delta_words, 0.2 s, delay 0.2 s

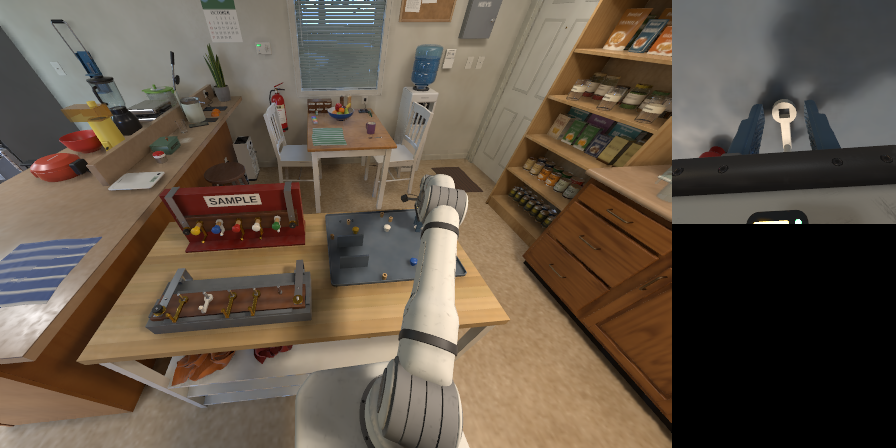R 374 709 753, 0 100 0, 12 0 99, 40. Base. Camera 731, 0 68 73, 100 0 0

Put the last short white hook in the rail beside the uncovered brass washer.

R down 3 tipaway 0 B500500500
